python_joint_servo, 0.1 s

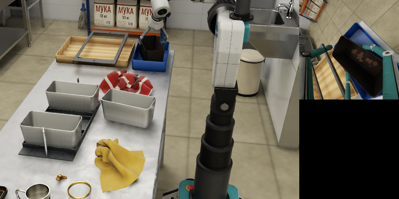R joints 125 100 -122 127 -129 98 96, 367 -560 114, 19 -54 -82, -25 78 -57, 115, tips 0 -70 199, 55 25 200, -56 26 200. Torso joints 368. Base. Camera 173 1416 926, 8 -85 -51, -99 -11 3
arm.servo_j([2.188, 1.743, -2.135, 2.209, -2.249, 1.715, 1.677])
arm.gripper.move(0.115)
arm.move_thumb(0.000, -0.070, 0.199)
arm.move_index(0.055, 0.025, 0.200)
arm.move_middle(-0.056, 0.026, 0.200)
torso.move(0.368)
base.move(0.000, 0.000, 0.000)

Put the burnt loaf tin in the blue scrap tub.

arm.servo_j([2.176, 1.742, -2.123, 2.212, -2.252, 1.712, 1.682])
arm.move_thumb(0.000, -0.071, 0.199)
arm.move_index(0.056, 0.026, 0.200)
arm.move_middle(-0.057, 0.026, 0.200)
torso.move(0.369)
